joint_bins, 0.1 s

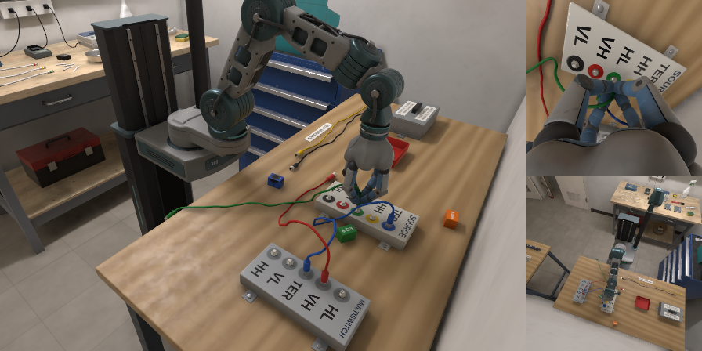R joints 0 -9 19 100 7 58 22, 625 37 82, 6 -6 -100, 94 -33 7, 6, tips 0 -12 155, 9 0 156, 0 12 156, -16 0 157. Torso joints 582. Base. Camera 817 -604 583, -49 64 -58, 78 62 2

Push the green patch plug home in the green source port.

130 123 130 126 131 129 102 0 128 128 128 128 128 128 128 128 128 128 128 128 128 128 128 128
